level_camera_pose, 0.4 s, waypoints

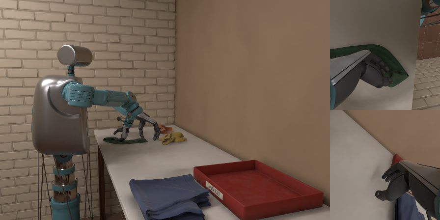R -80 336 1370, 0 100 0, 99 0 17, 42, tips 16 19 124, 21 75 125, 4 75 125. L -357 475 1981, -78 34 53, -28 -94 19, 21, tips 15 -29 125, 21 -64 125, 4 -66 126. Base. Camera 520, 0 14 99, 100 -1 0
R480584592500600500599500517042t500500500i500500500m500500500 L411619745422534553472406519021t500500500i500500500m500500500 B500500500

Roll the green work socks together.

Ri500500499 L412618744423536552471407521029t500505500i500494500m499493500
